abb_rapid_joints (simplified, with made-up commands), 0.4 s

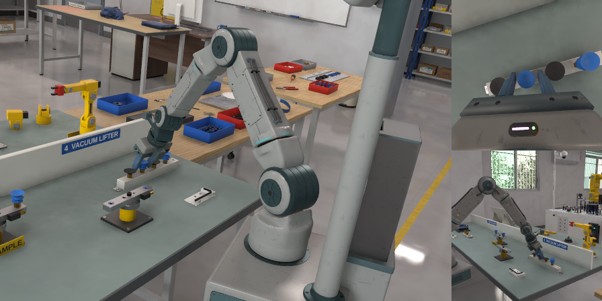R joints 33 38 2 107 15 7 -20, 579 -307 53, 43 -21 -88, -44 -90 0, 45. Torso joints 505. Camera -64 1099 717, 24 -91 -35, -94 -30 14
MoveAbsJ [33.0,37.7,1.8,107.0,15.0,6.8,-20.0], v10, fine, tool0;
g_MoveTo 45.4;
Set_torso [504.8];

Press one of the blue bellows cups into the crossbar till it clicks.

MoveAbsJ [33.0,37.8,1.8,107.1,14.9,6.7,-20.0], v10, fine, tool0;
g_MoveTo 5.5;
